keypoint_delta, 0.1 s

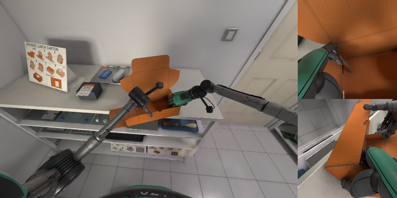R 163 497 438, -6 92 39, -98 1 -18, 5, tips 14 41 123, 21 60 124, 4 62 124, -13 62 121, -27 62 110. L -28 458 401, 25 96 10, 51 -4 -86, 96, tips 15 30 112, 18 -135 104, 8 -99 120, -12 -124 110, -29 -120 90. Base. Head 3 43. Camera 1427, 0 70 71, 100 0 0

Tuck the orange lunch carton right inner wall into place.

R503501501495501498506501500t501512496i500496499m500497500r500497500l500498500 L502485503477505483491506490t500500500i489496494m507504500r500500501l500500500 B500500500
